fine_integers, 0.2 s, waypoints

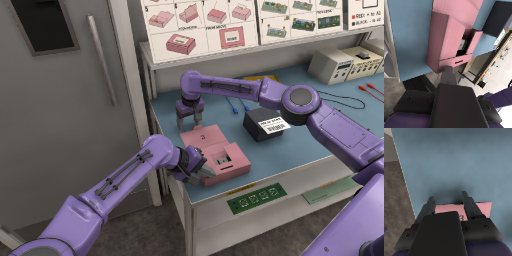R 690 -131 27, 15 -2 -99, -16 -99 0, 66. L 434 -28 61, -26 -68 -68, -11 -68 72, 0. Base. Camera 126 273 646, 59 -44 -68, -60 -80 0
69041,-13084,2729,31101,-2530,2300,6609,43374,-2816,6127,23220,-2665,-2563,0,0,0,0

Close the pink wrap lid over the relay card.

69362,-13140,2514,31107,-2536,2273,6609,43518,-2866,5380,23339,-2630,-2563,64,4,1,2
